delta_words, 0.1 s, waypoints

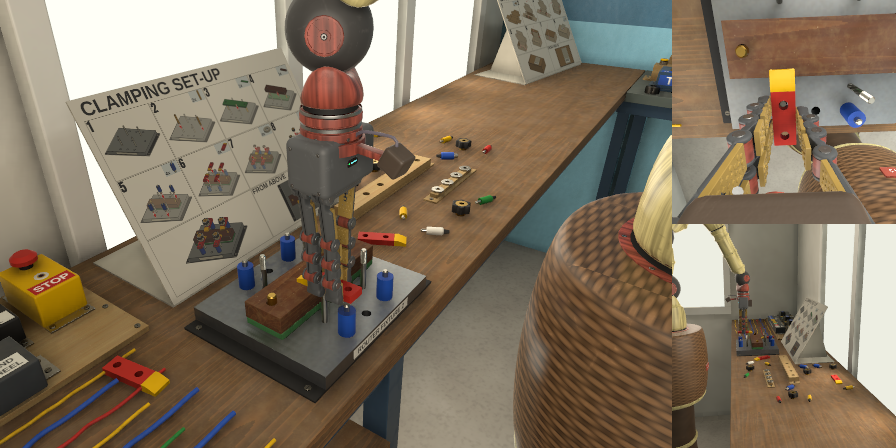R -5 361 523, 1 100 0, 58 0 81, 23. Base. Camera 460, 0 49 87, 100 1 0

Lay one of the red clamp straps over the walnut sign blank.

R down 16 close 11 B500500500
